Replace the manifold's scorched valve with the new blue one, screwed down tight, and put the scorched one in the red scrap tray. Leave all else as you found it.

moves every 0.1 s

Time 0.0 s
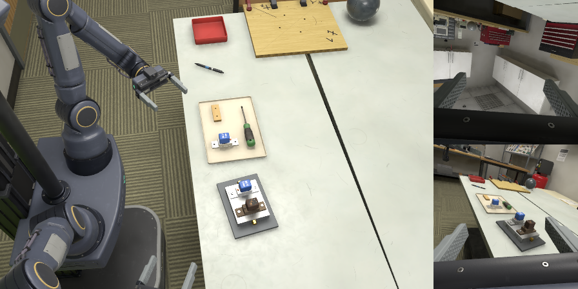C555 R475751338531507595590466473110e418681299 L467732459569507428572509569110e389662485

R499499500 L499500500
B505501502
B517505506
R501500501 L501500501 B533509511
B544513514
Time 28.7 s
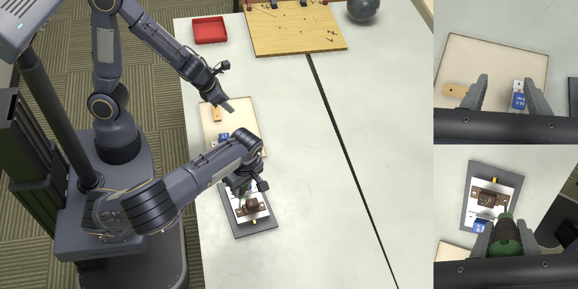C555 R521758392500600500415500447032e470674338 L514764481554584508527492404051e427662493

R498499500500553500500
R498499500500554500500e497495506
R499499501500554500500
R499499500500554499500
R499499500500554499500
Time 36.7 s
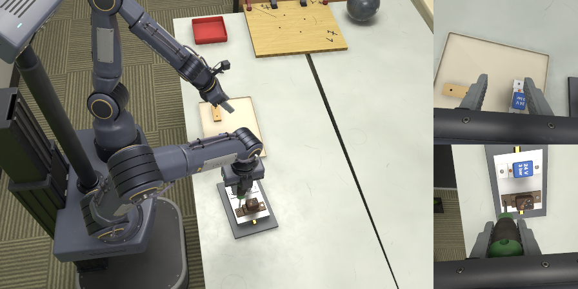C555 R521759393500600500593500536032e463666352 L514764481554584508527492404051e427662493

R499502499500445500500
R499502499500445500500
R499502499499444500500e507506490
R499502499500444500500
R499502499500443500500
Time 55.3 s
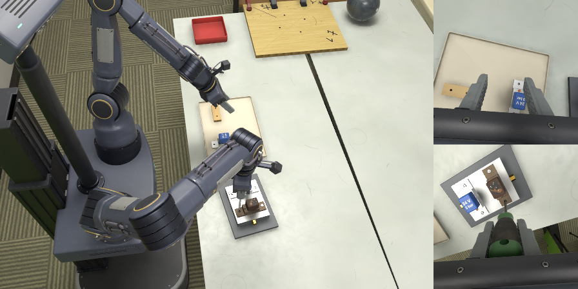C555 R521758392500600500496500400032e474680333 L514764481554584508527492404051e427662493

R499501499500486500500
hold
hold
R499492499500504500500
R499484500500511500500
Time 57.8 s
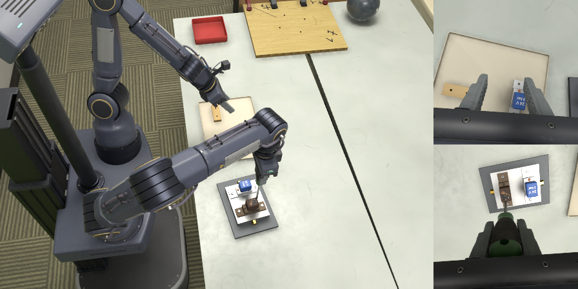C555 R534744397500600499487500599032e473672349 L514764481554584508527492404051e427662493

R509500503500543499500
R509500503500543499500
R508501503500542499500
R507503502500543500500
R505505501500543500500
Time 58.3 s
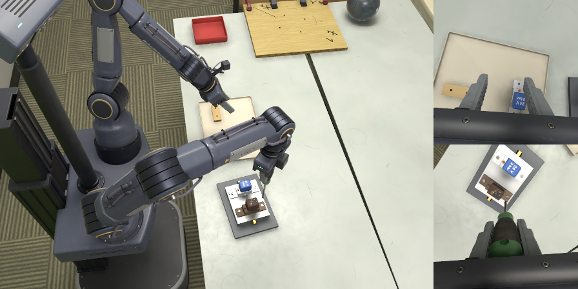C555 R539745398499600499561501579032e475672355 L514764481554584508527492404051e427662493

R503507501500541499500
R501507501500536499500e502501504
R500506500501529499500
R500503499501517500500
R499500500500506500500
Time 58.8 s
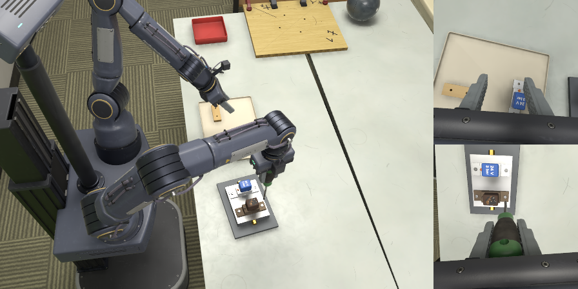C555 R540748398500600500592500540032e475672357 L514764481554584508527492404051e427662493

hold
R499499500500500500500
R499501499500501500500
R499511499500506500500
R498521500500510500500
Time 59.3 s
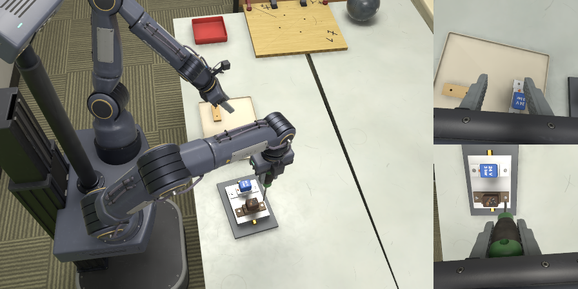C555 R540752398500600500594500535032e476672358 L514764481554584508527492404051e427662493

R498522500500510500500
R499518500500507500500
R499512500
R499508499500501500500
R499504499
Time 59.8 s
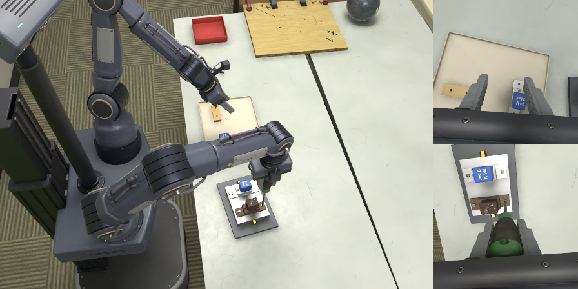C555 R540759399500600500596500527032e478673359 L514764481554584508527492404051e427662493

hold
hold
R499502499500478500500
R498502499500456500500
R498502499500445500500
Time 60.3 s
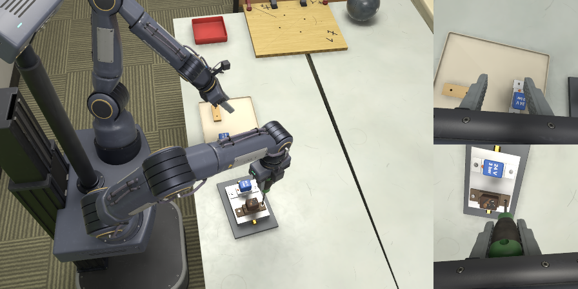C555 R540759399500600500579500561032e478674358 L514764481554584508527492404051e427662493

R498502499500444500500
R498502499500444500500
R498502499500444500500e507509488
R499502499500443501500
R499502498500444501500
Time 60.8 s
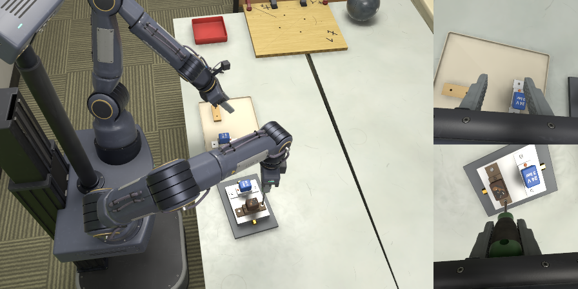C555 R539759398500600500491500600032e480677352 L514764481554584508527492404051e427662493

R499502498500445500500 L499499500
R498502499500445500500
R499502499499444500500
R499502499499444500500e509510490
R499502498500444500500
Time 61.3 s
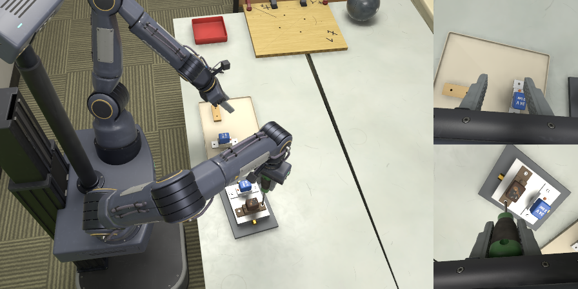C555 R539759398500600500412500547032e483681347 L514764482554584508527492404051e427662493

R499502498500444501500
R500502498499444500500
R499502499499445500500
R500502498500444500500e508513491
R500502499500445500500
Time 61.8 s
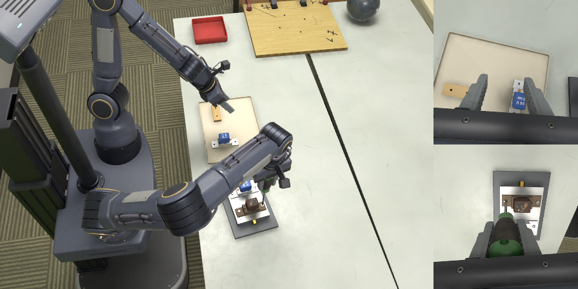C555 R540759398500600500413500451032e486685342 L514764481554584508527492404051e427662493

R500502499499444500500
R500502499499445500500
R500502499500444500500e509514492
R500502499500448500500
R499501499500467500500
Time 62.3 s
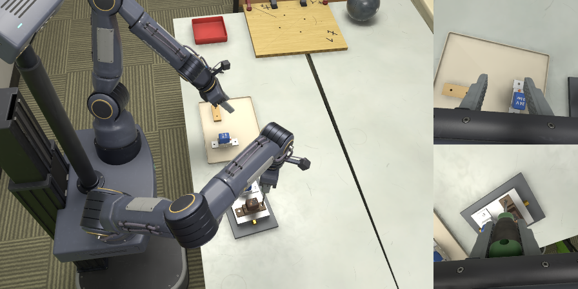C555 R540759398500600500488500401032e490691339 L514764481554584508527492404051e427662493

R499502499500486500500
hold
hold
R499498499
R499495499499503500500
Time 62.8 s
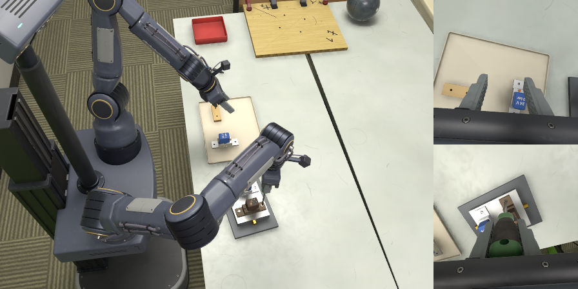C555 R540759398499600501493501400032e490692338 L514764481554584508527492404051e427662493

R499494499499522500500
R498496500499542499500
R498498500500551499500e495491505
R498499500500553500500
R499499499500554500500
